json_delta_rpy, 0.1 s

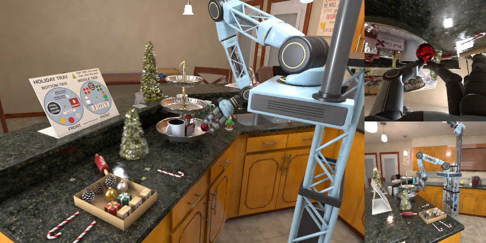R 531 -148 183, 67 43 -61, -51 86 5, 8, tips 0 -17 176, 30 116 165, 0 14 178, -30 116 164. Base. Camera -94 1044 681, 52 -78 -35, -83 -56 1

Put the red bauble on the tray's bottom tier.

{"arm": {"position": {"x": 10.7, "y": -14.6, "z": -2.5}, "rotation": {"roll": 0.8, "pitch": -1.0, "yaw": 1.6}, "grip": 0.00}}
